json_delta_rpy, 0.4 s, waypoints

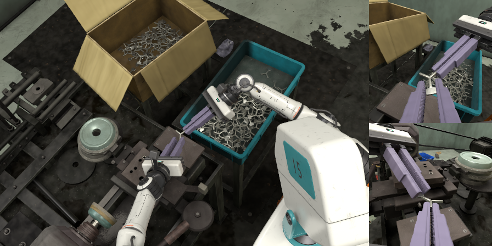R 576 -187 276, 38 82 -43, 90 -44 -4, 3. L 575 -128 281, 29 -84 -46, -87 -44 25, 19. Camera 53 310 1534, 38 -35 -86, -80 -59 -11

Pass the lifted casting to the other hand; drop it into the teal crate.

{"right": {"position": {"x": -2.4, "y": -5.8, "z": -3.2}, "rotation": {"roll": 0.0, "pitch": 0.0, "yaw": -0.1}, "grip": 0.00}, "left": {"position": {"x": -0.5, "y": 3.0, "z": 1.8}, "rotation": {"roll": 0.0, "pitch": 0.0, "yaw": -0.1}, "grip": 0.24}}
